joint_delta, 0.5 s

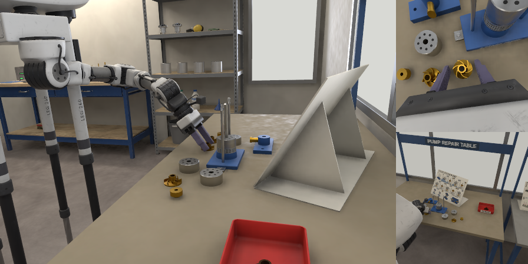R joints -105 85 101 126 -53 -60 129, 644 298 17, 54 20 -82, 35 -94 0, 58. Torso joints 649. Base. Camera 1200 -474 322, -59 76 -26, 80 60 -5

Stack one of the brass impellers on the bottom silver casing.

R499515481506477493502477 B500500500
